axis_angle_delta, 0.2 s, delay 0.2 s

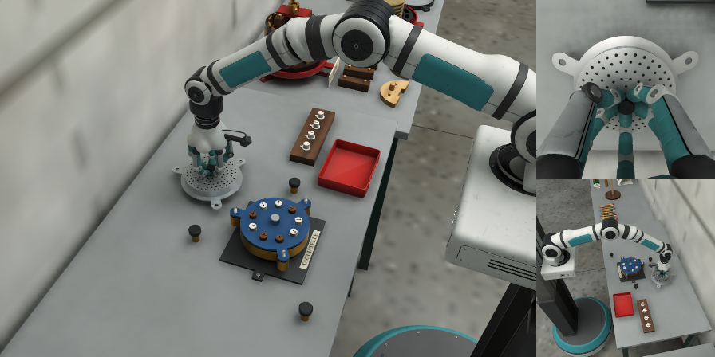R 751 -18 61, 0 0 -100, 77 64 0, 15, tips 0 -15 145, 15 -5 146, 10 13 146, -9 13 145, -14 -4 145. Base. Camera 230 870 1010, 27 -67 -69, -92 -39 2

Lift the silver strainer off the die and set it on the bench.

position: -0.1 0.0 -2.4; rotation: -0.07 -1.00 -0.04 0.3; gripper: 1.7; thumb: 0.0 -0.1 0.0; index: 0.1 0.0 0.0; middle: 0.0 0.1 0.0; ring: 0.0 0.1 0.0; little: -0.1 0.0 0.0
